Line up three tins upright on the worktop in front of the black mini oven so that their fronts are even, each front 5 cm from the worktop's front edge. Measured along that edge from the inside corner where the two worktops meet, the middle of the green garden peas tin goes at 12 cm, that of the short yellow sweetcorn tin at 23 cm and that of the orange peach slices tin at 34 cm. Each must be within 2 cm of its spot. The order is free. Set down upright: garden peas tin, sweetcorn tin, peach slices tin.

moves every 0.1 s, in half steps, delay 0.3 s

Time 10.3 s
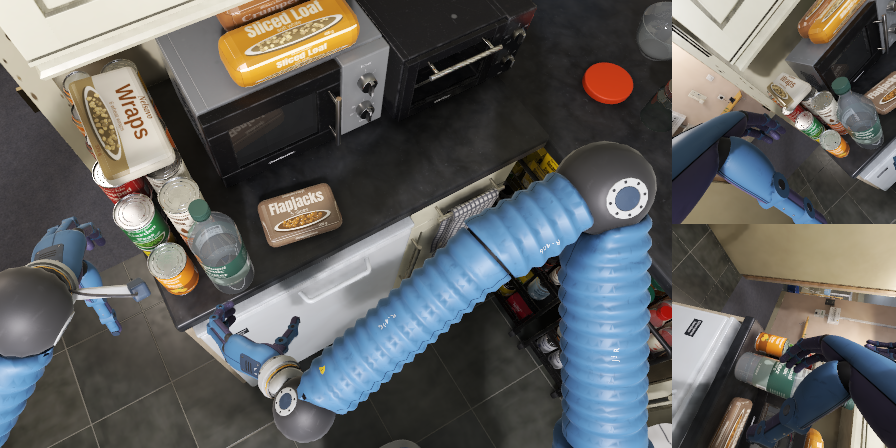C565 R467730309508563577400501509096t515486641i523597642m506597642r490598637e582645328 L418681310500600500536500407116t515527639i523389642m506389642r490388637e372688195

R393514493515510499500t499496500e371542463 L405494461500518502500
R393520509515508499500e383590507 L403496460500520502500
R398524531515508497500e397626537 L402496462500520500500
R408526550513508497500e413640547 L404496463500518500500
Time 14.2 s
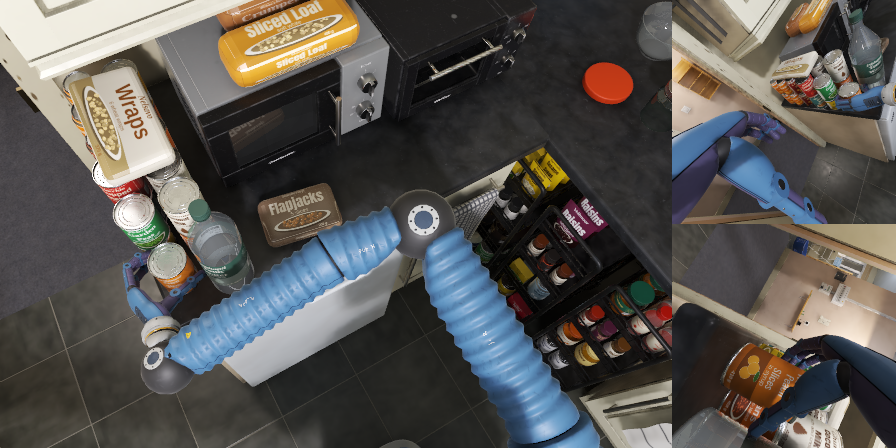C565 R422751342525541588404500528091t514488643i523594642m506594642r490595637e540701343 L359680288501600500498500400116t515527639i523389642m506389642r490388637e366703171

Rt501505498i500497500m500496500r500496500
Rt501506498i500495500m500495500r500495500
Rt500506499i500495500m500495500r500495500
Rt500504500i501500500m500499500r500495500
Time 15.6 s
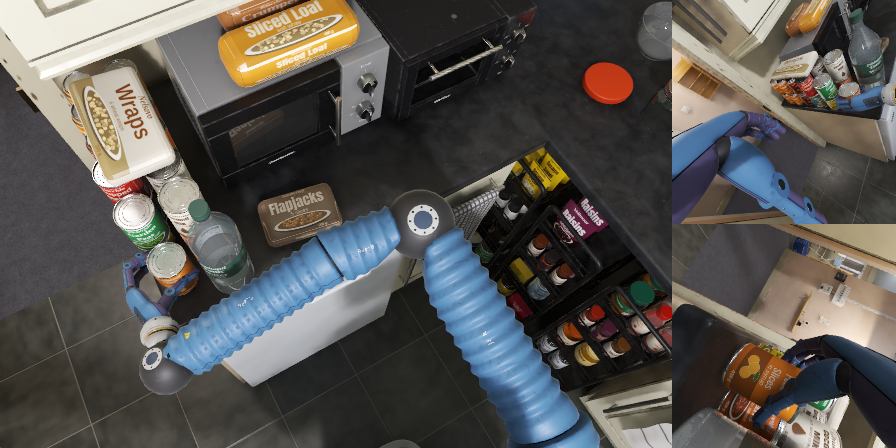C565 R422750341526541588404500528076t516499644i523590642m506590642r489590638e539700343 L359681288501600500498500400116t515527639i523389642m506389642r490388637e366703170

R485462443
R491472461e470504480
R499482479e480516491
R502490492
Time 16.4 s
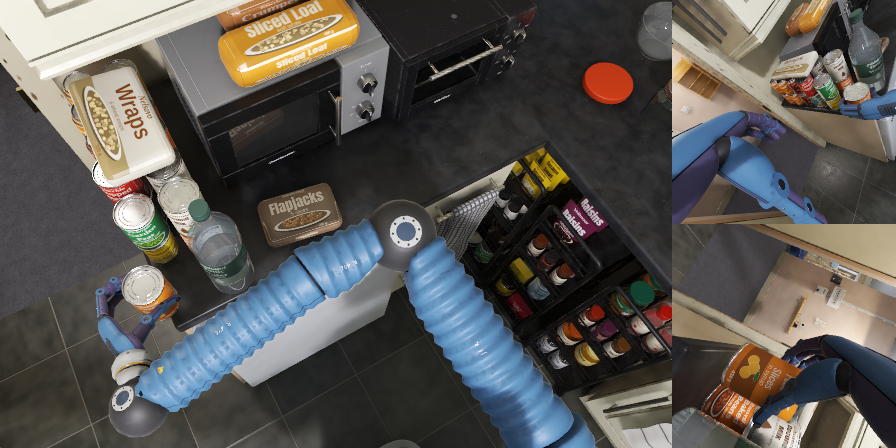C565 R417739325525541588404500528076t516499644i523590642m506590642r489590638e531697336 L359680288501600500498500400116t515527639i523389642m506389642r490388637e366703170

R519472482
R533452467t498535502
R544436453
R558424448e516456494
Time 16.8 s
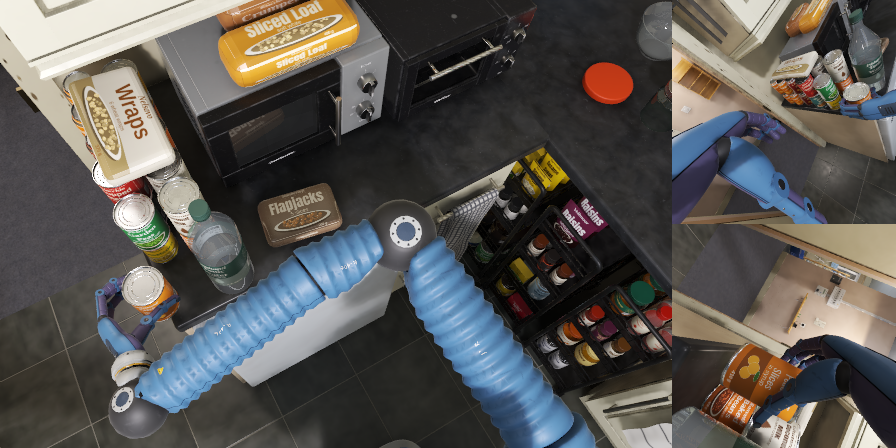C565 R417738324525541588404500528076t515500644i523590642m506590642r489590638e531696336 L359680288501600500498500400116t515527639i523389642m506389642r490388637e366703170

R569422453e528430488
R580424466e548394479
R591430481e571368470
R600442502e587388482
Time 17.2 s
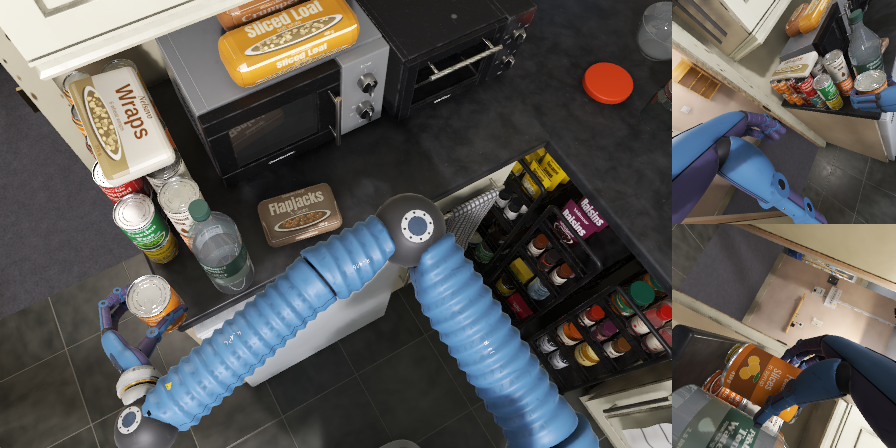C565 R426726315525541588404500527075t514500645i523590642m506590642r489590638e534689336 L359680288501600500498500400116t515527639i523389642m506389642r490388637e366703170

R605454517e591438507
R603468535t500534502m500485498e594478529
R601480549e596500537
R599484557e602508539
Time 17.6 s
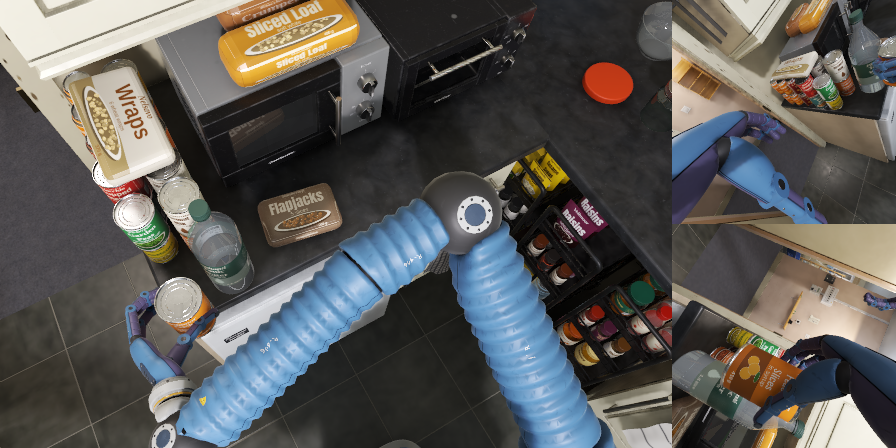C565 R444713311525540588404500527075t514500645i523590642m506590642r489590638e550664332 L359680287501600500498500400116t515527639i523389642m506389642r490388637e366703171

R597488558e605510535
R595494560e605518534
R592496563500500500500e609524533
R588504571t501533501i498473496e614532532
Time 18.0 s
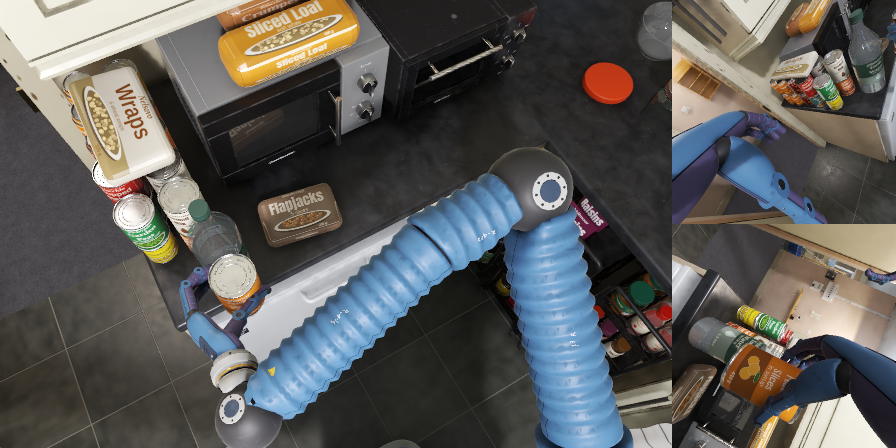C565 R466709320525541588404500527075t514500645i523590642m506590643r489590638e573662339 L359680288501600500498500400116t515527639i523389642m506389642r490388637e366703171

R585506574e613536525
R580512577500500500500t501533502r501492500e612544523
R578514578500498500500
R575516580500498500500e608568520
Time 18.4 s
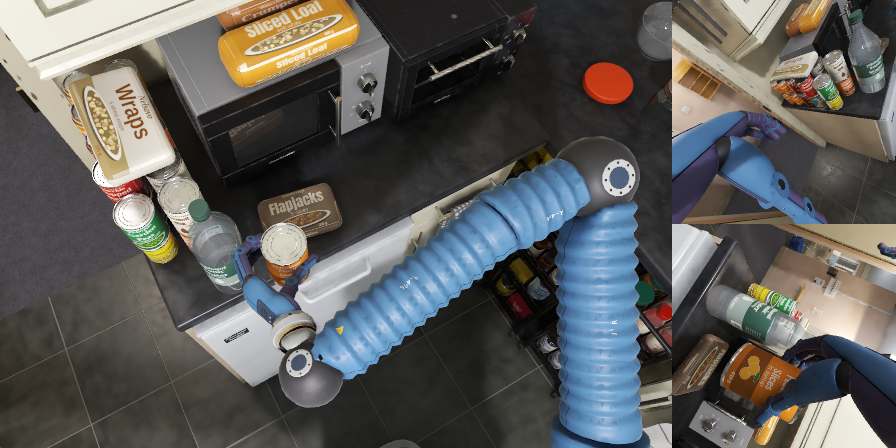C565 R485709334524541588404500527075t514500645i523590642m506590643r489590638e599666345 L359680288501600500498500400116t515527639i523389642m506389642r490388637e366703170

R573520581500498500500e605572515
R571520583500498500500e606564505
R571520583500496500500e605554492
R571520583e604554488
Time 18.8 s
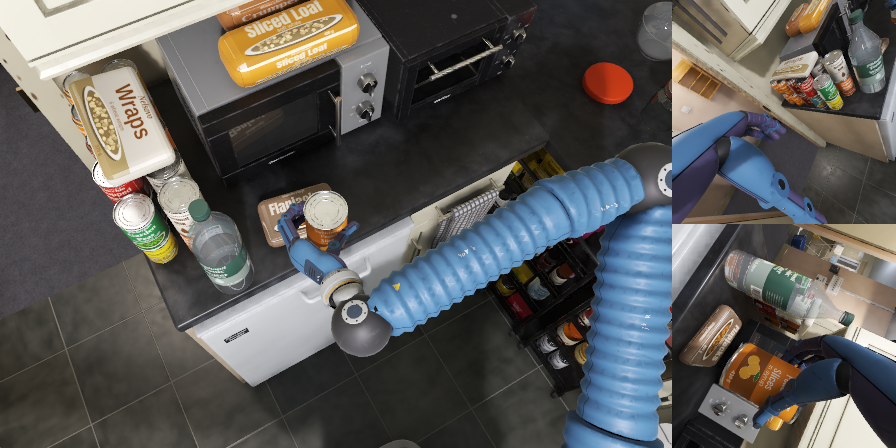C565 R502713351523541588403500526076t515499644i523590642m506590643r490590638e624677349 L359680288501600500498500400116t515527639i523389642m506389642r490388637e366704170

R573520583501498502500t500532502e599556483
R573520583500498502500e593558479
R573520583500496500500e589556474
R571524581e581550472
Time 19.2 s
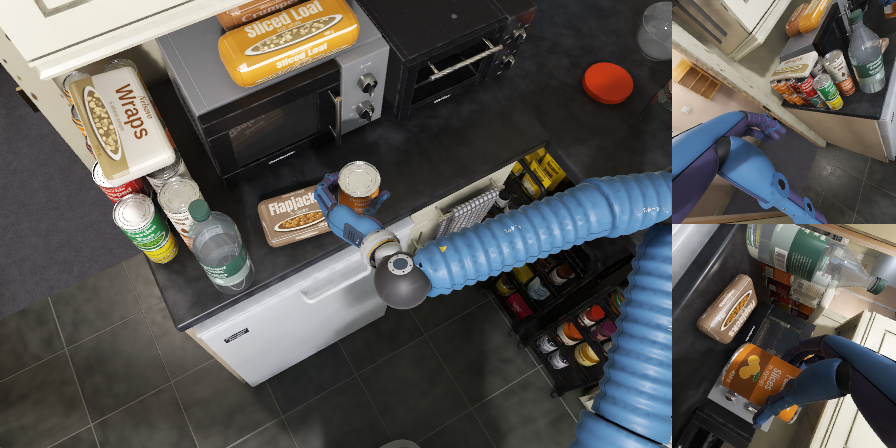C565 R516718370521541589403501523076t515499644i523590642m506590643r490590638e647690347 L359680288501600500498500400116t515527639i523389642m506389642r490388637e366704170

R568534578e572550474
R563546573500498502500e564550474
R556562565
R547574552502498500500
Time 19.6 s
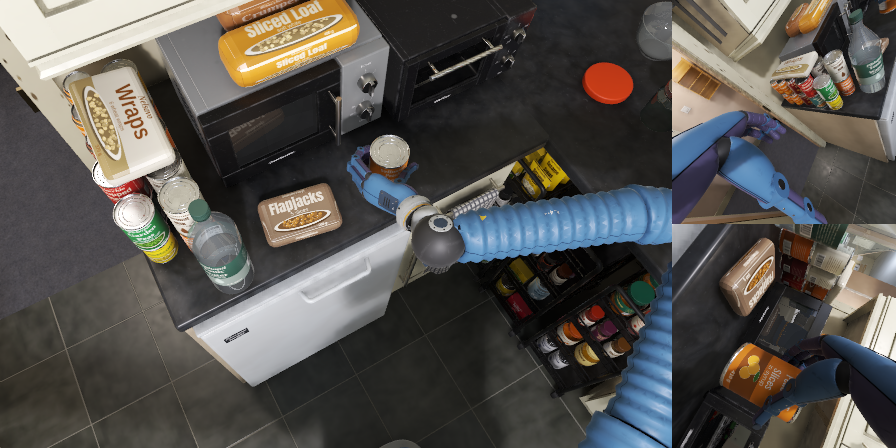C565 R531724388520541589402500521077t515498644i523590642m506590643r490590638e667701341 L359680288501600500498500400116t515527639i523389642m506389642r490388637e366704170

R536578539
R523566524
R514546512e504516499
R507530504500500500500
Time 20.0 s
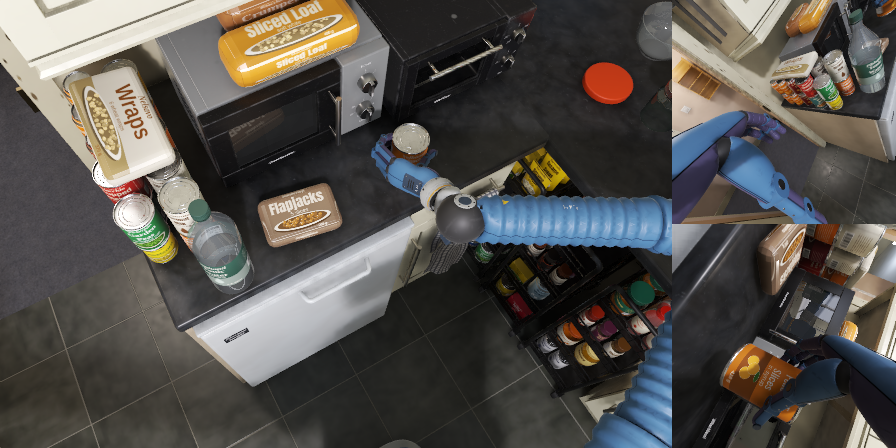C565 R543738402518541589402500520077t515498644i523589642m506590643r490590638e678712336 L359680288501600500498500400116t515527639i523389642m506389642r490388637e366704170

R506518501
R504506501
hold
hold
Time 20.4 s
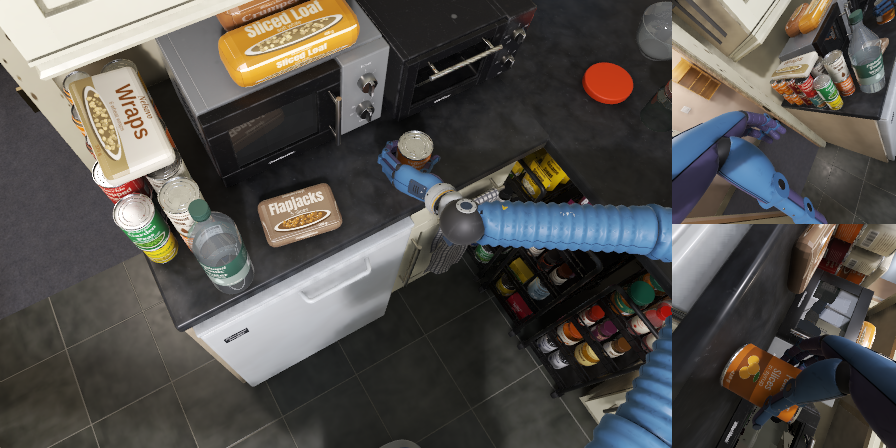C565 R547750406518541590402500520077t515498644i523589642m506590643r490590638e681717335 L360680288501600500498500400116t515527639i523389642m506389642r490388637e366704170

hold
R502500500t500516502i499487499m500493499r500496500
Rt500501500i501500500m500500501r500500501
Rt500499502i500501500m500501500r500501500
hold
Rt500499500i500501500m500501500r500501499
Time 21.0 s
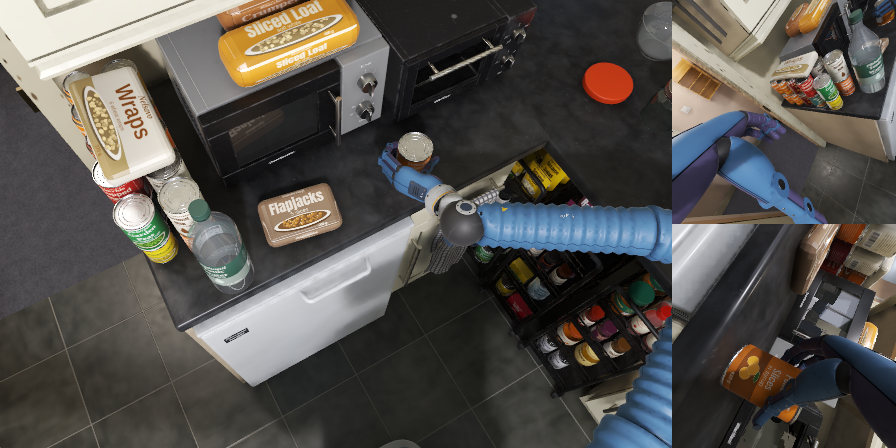C565 R547751406518541590402500520078t515497643i523589642m506590643r490590638e681718335 L359680288501600500498500400116t515527639i523389642m506389642r490388637e366704170

Rt500497498m500501500r500502500
Rt500497498i500503500m500504500r500504500
hold
R500496498i500502500
